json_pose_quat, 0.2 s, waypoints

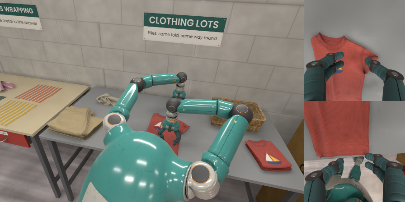R 309 40 126, 0 0 -100, 40 -92 0, 48, tips 0 -33 146, 12 32 147, -12 32 146. L 631 183 128, 0 1 -100, 40 -91 -1, 47, tips 0 33 145, 12 -32 147, -12 -32 147. Base. Camera -344 -314 828, 68 51 -52, 62 -79 4
{"right": {"position": [0.309, 0.040, 0.126], "rotation": [0.001, 0.979, 0.205, -0.002], "gripper": 0.048, "thumb": [0.000, -0.033, 0.146], "index": [0.012, 0.032, 0.147], "middle": [-0.012, 0.032, 0.146]}, "left": {"position": [0.631, 0.183, 0.128], "rotation": [0.004, -0.978, -0.206, 0.000], "gripper": 0.047, "thumb": [0.000, 0.033, 0.145], "index": [0.012, -0.032, 0.147], "middle": [-0.012, -0.032, 0.147]}, "base": [0.000, 0.000, 0.000]}

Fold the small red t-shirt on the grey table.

{"right": {"position": [0.308, 0.040, 0.117], "thumb": [0.000, -0.034, 0.146]}, "left": {"position": [0.629, 0.183, 0.119]}}
